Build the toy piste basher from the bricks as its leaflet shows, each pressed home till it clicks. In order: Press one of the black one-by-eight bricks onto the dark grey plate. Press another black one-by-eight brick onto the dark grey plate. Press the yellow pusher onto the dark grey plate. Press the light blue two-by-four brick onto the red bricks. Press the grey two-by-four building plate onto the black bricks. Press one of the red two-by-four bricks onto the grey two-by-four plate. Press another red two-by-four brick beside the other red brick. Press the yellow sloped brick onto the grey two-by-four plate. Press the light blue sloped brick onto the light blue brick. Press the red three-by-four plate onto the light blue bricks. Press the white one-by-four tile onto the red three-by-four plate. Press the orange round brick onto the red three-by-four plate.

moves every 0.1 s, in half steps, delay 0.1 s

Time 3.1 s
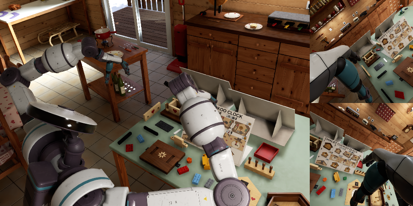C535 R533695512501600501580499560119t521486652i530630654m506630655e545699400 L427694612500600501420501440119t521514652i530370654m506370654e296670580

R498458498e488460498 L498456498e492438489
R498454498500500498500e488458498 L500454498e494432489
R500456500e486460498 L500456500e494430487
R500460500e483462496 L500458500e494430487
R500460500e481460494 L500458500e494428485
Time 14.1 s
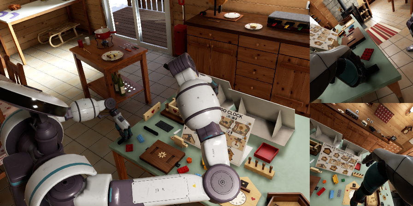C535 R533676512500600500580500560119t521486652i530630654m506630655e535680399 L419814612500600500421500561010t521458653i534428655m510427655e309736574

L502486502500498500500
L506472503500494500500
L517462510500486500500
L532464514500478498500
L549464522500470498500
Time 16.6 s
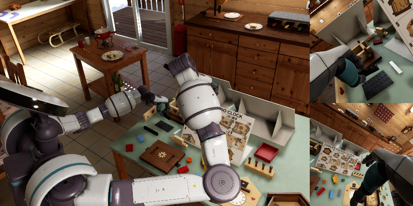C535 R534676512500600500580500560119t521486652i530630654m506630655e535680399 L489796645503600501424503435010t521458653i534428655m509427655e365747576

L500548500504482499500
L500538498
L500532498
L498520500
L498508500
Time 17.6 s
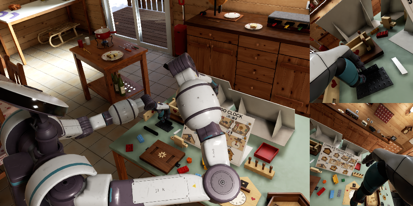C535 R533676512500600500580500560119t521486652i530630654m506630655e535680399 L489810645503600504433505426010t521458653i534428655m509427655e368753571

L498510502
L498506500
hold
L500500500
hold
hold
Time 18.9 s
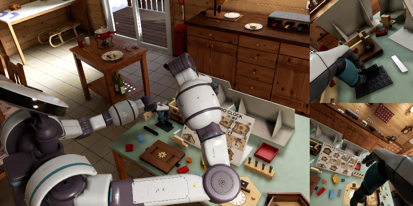C535 R533676512500600500580500560119t521486652i530630654m506630655e535680399 L489812646503600504433505426010t522458653i534428655m509427654e368753570

L500506500
L500510500
L500514500
L500516500
hold
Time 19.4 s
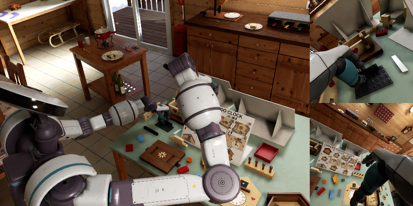C535 R533676512500600500580500560119t521486652i530630654m506630655e535680399 L489812646503600504433505426010t522458653i534428655m509427654e368753570

L500512500
L500508500
L500506500
hold
hold
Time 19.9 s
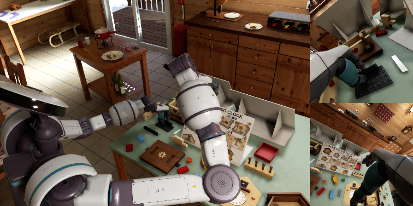C535 R534676512500600500580500560119t521486652i530630654m506630655e535681399 L489812646503600504433505426010t522458653i534428655m509427654e368753570

hold
L500504500500504500500
L500504498500508500500
hold
L498502500
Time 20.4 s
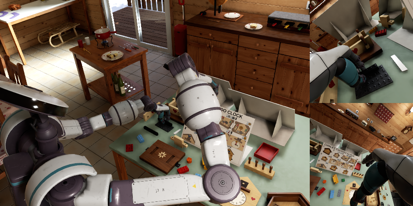C535 R533676512500600500580500560119t521486652i530630654m506630655e535681399 L489812645503600504431505428010t522458653i534428655m509427654e368753571

hold
hold
L500500500
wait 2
Lt503479493i498513495
hold
L500504500
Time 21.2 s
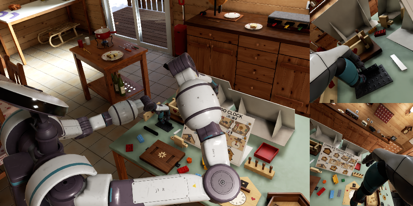C535 R533676512500600500580500560119t521486652i530630654m506630655e535680399 L489812645503600504430505428010t522458653i534428655m509427654e367753571

L500506500e501494504
L500508500
L500512500
L500516500
L500518500
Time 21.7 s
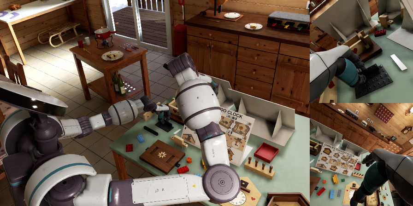C535 R533676512500600500580500560119t521486652i530630654m506630655e535680399 L489813646503600504430505428009t521458653i534428655m509427654e368752571

hold
L500512500
L500508500
hold
hold
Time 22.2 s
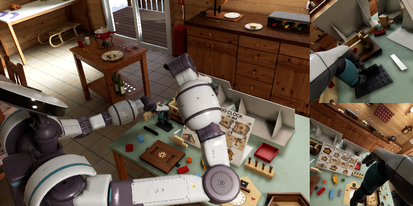C535 R533676512500600500580500560119t521486652i530630654m506630655e535681399 L489813646503600504430505428009t521458653i534428655m509427654e368752571

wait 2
Lt503484495i498509497m499507497
Lt501495499i499503499m500502499
Lt500501500i500499500m500499500
hold
Lt500501500i500499500m500499500
Li500499500m500499500
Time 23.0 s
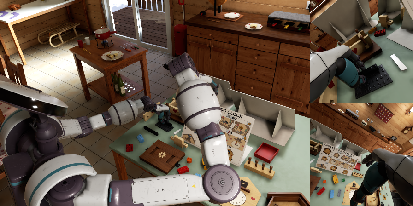C535 R533676512500600500580500560119t521486652i530630654m506630655e535680399 L489813646503600504430505428013t521459653i534426655m509425654e368752571

Lt500503500i500497500m500497500
Lt500506500i500493499m500494500
Lt501507500m500496500
Lt501507501i500497500
L500498500t500502500
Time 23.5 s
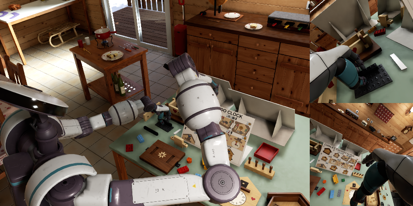C535 R533676512500600500580500560119t521486652i530630654m506630655e535680399 L489813645503600504430505428023t521464653i534420654m509420654e368752571

L500488500498500502500
L498474500t500499500
L494466499496500503500
L487472496496500503500t500498500
L477484491497500504500t500499500
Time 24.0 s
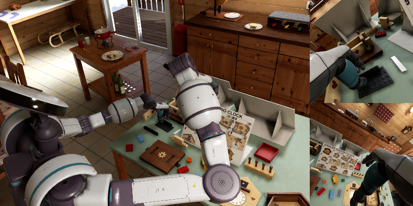C535 R533676512500600500580500560119t521486652i530630654m506630655e535680399 L488807645501600502430502428024t521465653i534420655m509420654e366750573

L470498490497500504500
L477510495496500503500
L492514499
L500520500
L500530498
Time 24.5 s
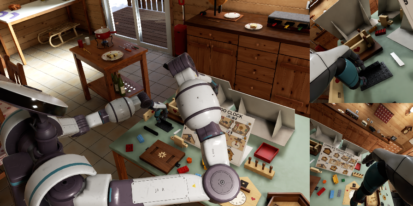C535 R533675512500600500580500560119t521486652i530630654m506630655e535680399 L483807644500600500430500428023t521464653i534421655m509420654e363751573

L500536498
L499538496
L497538496i500498501
L497542496i500497501m500498501
hold
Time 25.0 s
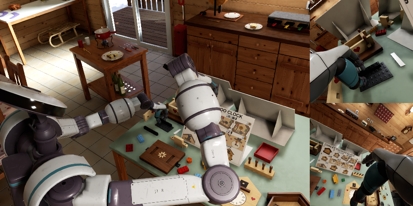C535 R533676512500600500580500560119t521486652i530630654m506630655e535680399 L484808644502600501431502428021t521464653i534423654m509422653e363751572

L497540496i500496502
L496530497m501497502
L496522497i500495502
L498514498m501497502
L500506498i501496501
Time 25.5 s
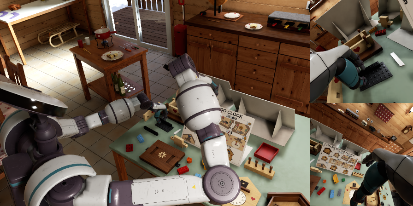C535 R533676512500600500580500560119t521486652i530630654m506630655e535681399 L483808644502600501430502428023t521464653i533421654m509420654e362752572

L500498500
L500490500
L502474500
L502462500i500502499m500501499
L500458500m499502499
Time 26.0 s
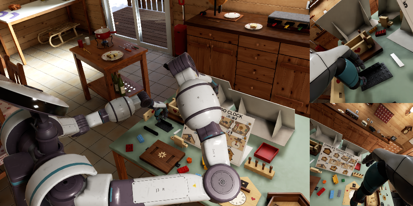C535 R533675512500600500580500560119t521486652i530630654m506630655e535680399 L484804644500600500430500428026t521464653i534417655m510418656e362751573

L498466498i499502499
L498482500
L500496500i500501500
hold
hold
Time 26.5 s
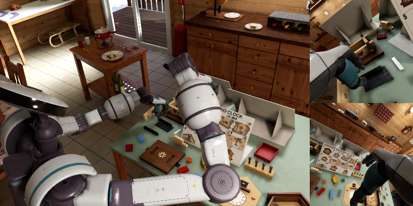C535 R533676512500600500580500560119t521486652i530630654m506630655e535680399 L484798644500600500430499428023t521464653i534420654m509420655e362748575

hold
hold
L498506500
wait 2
L500504498
hold
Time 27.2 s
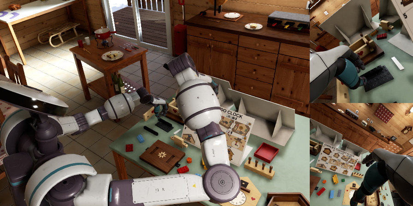C535 R533676512500600500580500560119t521486652i530630654m506630655e535680399 L483798644499600500430499428023t521464653i534420654m509420655e362748575

hold
L488500489t500502500i500497500m500498500
L475500479
L459502465e441504500
L449502452500498500500
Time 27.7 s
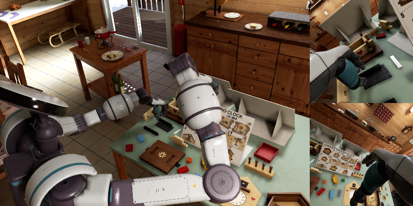C535 R534676512500600500580500560119t521486652i530630654m506630655e535680399 L480798641499600500431500428027t521466653i534418654m509418655e355749575

L440504447
L442510447498498500500
L452516456498498500500
L463524467498498500500
L479528481
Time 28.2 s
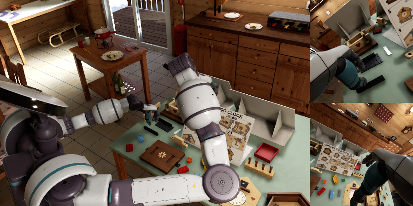C535 R533676512500600500580500560119t521486652i530630654m506630655e535680399 L467799629500600501432501427028t521466653i534418654m509418655e340751573

L491526493
L500516500
L500508500
hold
hold
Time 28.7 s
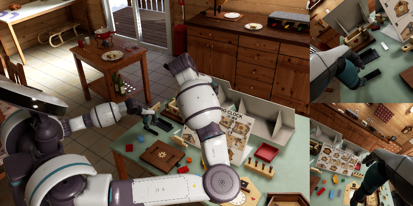C535 R533676512500600500580500560119t521486652i530630654m506630655e535680399 L464804626500600500432500427028t521466653i534418654m509418655e336753571

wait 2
L500500500
L502498500
hold
L500500500
hold
L498502502
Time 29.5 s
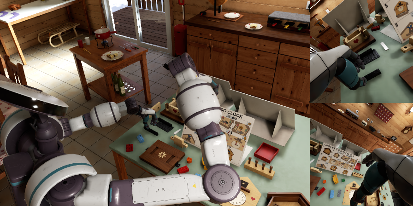C535 R533676512500600500580500560119t521486652i530630654m506630655e535680399 L464804626500600500432500427028t521466653i534418654m509418655e337752571

L499514504
L499528504
L500538502
L500540502
L500534500
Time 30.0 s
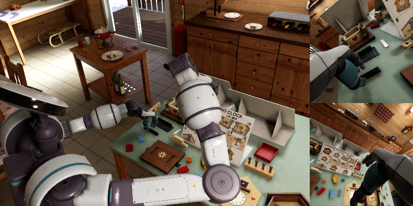C535 R533676512500600500580500560119t521486652i530630654m506630655e535680399 L464811627500600500432499427028t521466653i534418654m509418655e337755569

L500526500
L500512500
hold
hold
Lt500498500i500501500m500502500
Lt500495500i500504500m500505500
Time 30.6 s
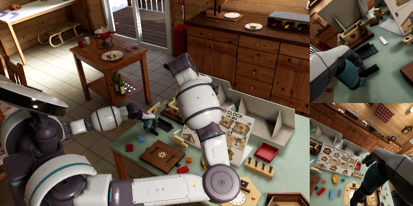C535 R533676512500600500580500560119t521486652i530630654m506630655e535680399 L464814627500600500432500427028t521466653i534418654m509418655e338756568

Lm500505500
Lt500496500i500504500m500505500
Lt500496500i500504500m500505500
Li500504500m500505500
Lt500496500i500505500m500506500
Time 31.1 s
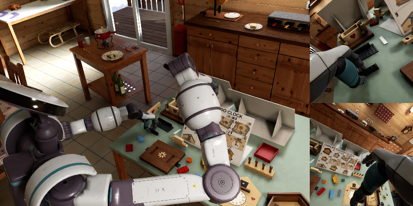C535 R533676512500600500580500560119t521486652i530630654m506630655e535680399 L464814627500600500432500427015t521460653i534423654m509426655e338756568

Lt500501500i500505500m500500499
Li500505500
Lt500494498i499501499m500504498
Lt501484496i499504498m500508498
Lt502477493i498507497m499511496
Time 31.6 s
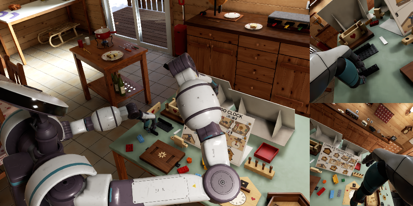C535 R533676512500600500580500560119t521486652i530630654m506630655e535680399 L464814627500600500432500427012t521460653i534427655m509428654e338756568

Lt502478493i498509497m499511496
Lm499511495
hold
hold
L509492505
L520482511500500498500
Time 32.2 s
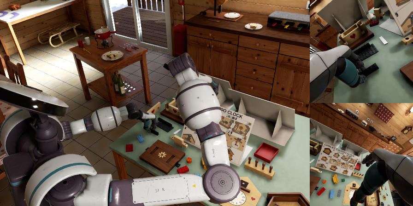C535 R533676512500600500580500560119t521486652i530630654m506630655e535680399 L464814627500600500432500427010t522458653i533427654m509428654e338756568

L531472520502504498500
L535466523502508498500
L544460526503508496500
L544460528503508496500
L540470525502508498500
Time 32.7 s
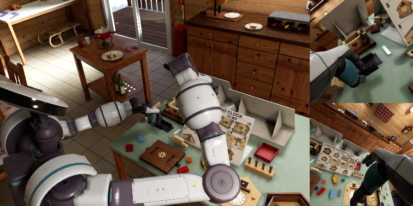C535 R533676512500600500580500560119t521486652i530630654m506630655e535680399 L474806633502600501428503430010t522458653i533427654m509428654e345753571

L533480522e534484514
L522498513
L511510507
L502512502
L500502500502502498500
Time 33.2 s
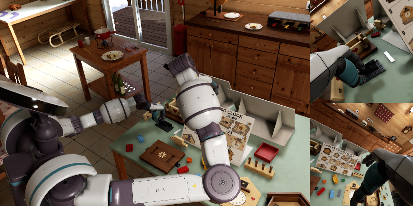C535 R534676512500600500580500560119t521486652i530630654m506630655e535680399 L480804637503600502427503432010t522458653i533427654m509428654e353751573

L500498500
hold
L500504498
L502510498
L504518499
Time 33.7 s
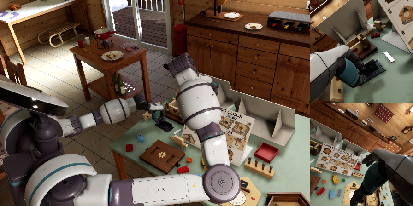C535 R533676512500600500580500560119t521486652i530630654m506630655e535680399 L480804637504600502426504433010t522458653i533427654m509428654e353751573

L502526500500502500500
L500528500
L500522500
L500516500
hold
